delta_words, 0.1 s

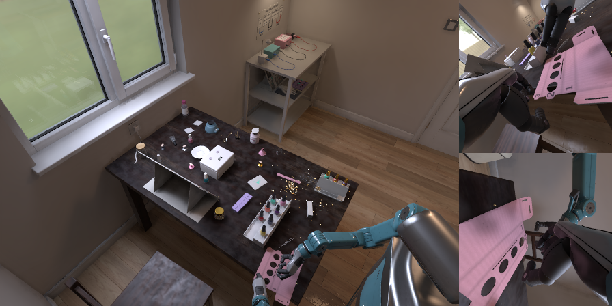R 224 1244 522, -63 72 29, -42 0 -91, 21, tips 16 22 106, 17 72 107, 6 44 74. L 136 1289 439, 3 97 25, 13 25 -96, 22, tips 17 -21 106, 17 -73 108, 6 -44 74. Base. Camera 2058, 0 71 71, 100 0 0

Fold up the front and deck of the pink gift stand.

R left 16 down 14 near 16 tipaway 0 open 1t500500500i500500500m500500500 L left 11 down 3 away 9 tipnear 6 ccw 6 tipright 1 open 1t500500500i500501500m500500500 B500500500
